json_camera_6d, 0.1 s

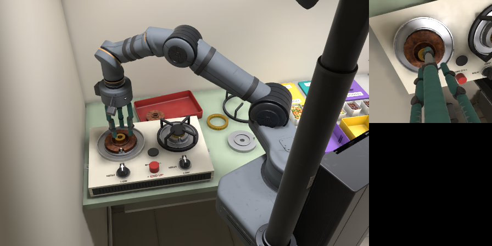R -217 24 1236, 0 74 67, 76 -43 49, 47. Base. Camera 987, 1 -74 -67
{"arm": {"position": [-0.217, 0.024, 1.236], "rotation": [-0.651, -0.509, 0.563, 0.759, -0.433, 0.487], "gripper": 0.047}, "base": [0.000, 0.000, 0.000]}

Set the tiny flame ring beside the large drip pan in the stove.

{"arm": {"position": [-0.230, 0.021, 1.242], "rotation": [-0.651, -0.519, 0.554, 0.759, -0.432, 0.488], "gripper": 0.047}, "base": [0.000, 0.000, 0.000]}
